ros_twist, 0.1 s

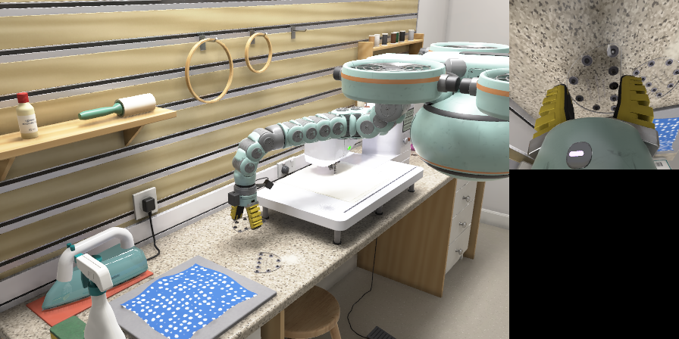R 528 367 75, 0 0 -100, -99 13 0, 64. Camera -384 1354 724, 62 -71 -34, -75 -66 -2

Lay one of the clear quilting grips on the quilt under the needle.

twist: {linear: {x: 0.003, y: 0.003, z: 0.047}, angular: {x: 0.00, y: 0.00, z: 0.00}}
gripper: {position: 0.060}
